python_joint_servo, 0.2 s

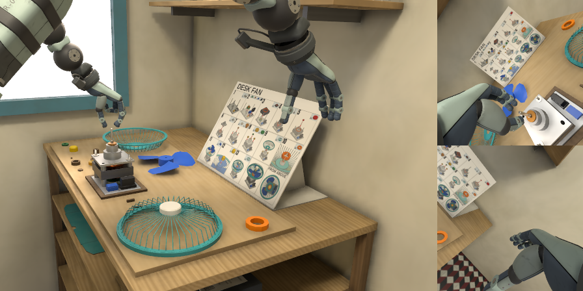R joints 144 -10 -35 79 -40 -25 18, 620 -262 312, 0 0 -100, 100 0 0, 81, tips 13 -10 103, 18 89 104, 3 90 105, -11 90 102. L joints 159 0 -28 133 -24 6 -18, 441 295 185, 0 0 -100, -100 0 0, 20, tips 12 -23 104, 19 -56 106, 5 -56 106, -8 -34 55. Torso joints 702. Base. Camera 122 -782 469, 50 81 -30, 86 -52 4
right.servo_j([2.506, -0.177, -0.605, 1.382, -0.702, -0.429, 0.311])
right.gripper.move(0.081)
right.move_thumb(0.013, -0.010, 0.103)
right.move_index(0.018, 0.089, 0.104)
right.move_middle(0.003, 0.090, 0.105)
right.move_ring(-0.011, 0.090, 0.102)
left.servo_j([2.783, -0.003, -0.485, 2.316, -0.411, 0.113, -0.323])
left.gripper.move(0.020)
left.move_thumb(0.012, -0.023, 0.104)
left.move_index(0.019, -0.056, 0.106)
left.move_middle(0.005, -0.056, 0.106)
left.move_ring(-0.008, -0.034, 0.055)
torso.move(0.702)
base.move(0.000, 0.000, 0.000)

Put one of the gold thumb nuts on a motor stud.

right.servo_j([2.508, -0.185, -0.603, 1.384, -0.700, -0.430, 0.315])
left.servo_j([2.779, 0.007, -0.492, 2.313, -0.415, 0.112, -0.333])
left.move_thumb(0.013, -0.023, 0.105)
left.move_index(0.019, -0.055, 0.106)
base.move(0.000, 0.012, 0.000)
